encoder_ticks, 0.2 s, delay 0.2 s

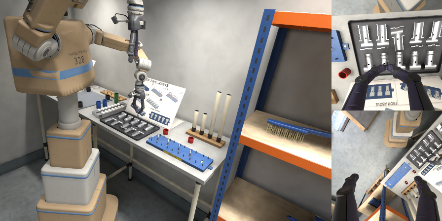R joints 149 12 -121 86 -84 58 61, 364 -188 533, 0 0 -100, 0 100 0, 126, tips 0 -74 146, 0 74 147. L joints 79 27 -104 96 -72 -12 121, 356 212 118, -1 0 -100, -79 61 1, 1, tips 0 10 146, 0 -8 146. Torso joints 688. Base. Camera 477 -1039 670, 4 92 -39, 99 0 10
3748,2180,671,3026,1094,2707,2739,126,0,-74,146,0,74,147,2941,2350,863,3140,1228,1911,3428,1,0,10,146,0,-8,146,688,0,0,2048

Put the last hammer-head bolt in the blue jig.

3748,2180,671,3027,1094,2707,2740,126,0,-74,146,0,74,147,2943,2159,877,2901,1219,1967,3389,0,0,3,143,0,3,141,688,0,0,2048
